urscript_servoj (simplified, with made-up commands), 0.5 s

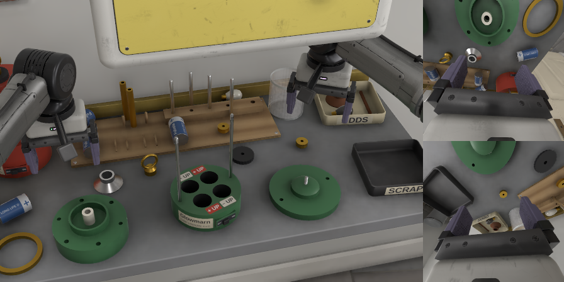R joints -21 23 -16 124 15 -96 54, 241 -240 130, 0 0 -100, 48 88 0, 94. L joints -28 25 -17 128 13 -93 28, 201 241 131, 0 0 -100, 0 100 0, 94. Torso joints 584. Base. Camera -558 140 786, 74 -16 -65, -21 -98 0
right: servoj([-0.3717, 0.3989, -0.2751, 2.1607, 0.2538, -1.6757, 0.9409])
right: rq_move(0)
left: servoj([-0.4807, 0.4424, -0.2897, 2.2278, 0.2340, -1.6233, 0.4854])
left: rq_move(0)
set_torso([0.584])
set_base([0.000, 0.000, 0.0000])

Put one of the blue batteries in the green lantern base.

left: servoj([-0.3187, 0.3691, -0.3428, 2.0738, 0.1320, -1.4596, 0.4690])
left: rq_move(118)
set_base([0.000, 0.000, -0.0003])
